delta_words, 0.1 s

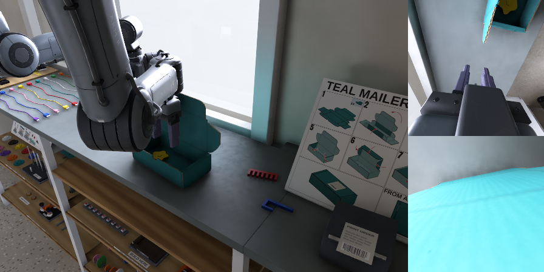R -118 474 779, 0 100 1, 74 0 -68, 64. L -223 424 957, 0 100 0, -67 0 -74, 30. Base. Camera 565, -1 52 86, 100 2 0

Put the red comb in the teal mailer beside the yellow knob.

R right 40 up 1 near 37 tipaway 0 L near 1
